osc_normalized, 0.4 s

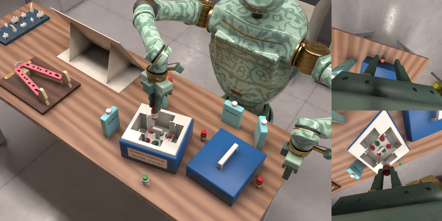R 609 -112 267, 16 4 -99, 20 98 7, 19. L 514 365 183, 0 -1 -100, 100 8 0, 44. Base. Camera 1271 422 1215, -53 -39 -75, -59 80 0

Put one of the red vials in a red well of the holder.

[0.080, -0.196, -0.391, -0.053, 0.214, -0.009, 0.76, 0.000, 0.000, 0.000, 0.000, 0.000, 0.000, 0.21, 0.000, 0.000, 0.000]
